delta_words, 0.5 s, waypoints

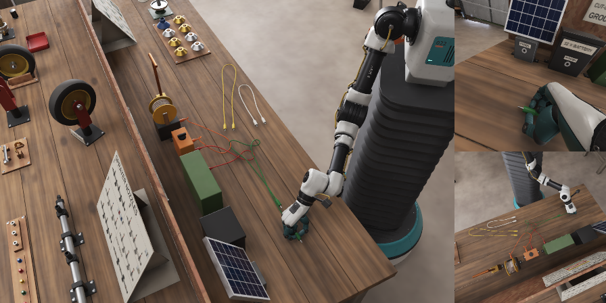R 184 1317 662, 16 91 -38, -92 0 -39, 3, tips 18 33 106, 19 58 108, 6 44 74, -10 41 66, -22 39 59. Base. Camera 1313, -4 78 63, 100 5 0

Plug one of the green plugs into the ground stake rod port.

R down 1 away 1 tipaway 0 close 3t500504498i501495497m500500495r500500496l501501497 B500500500
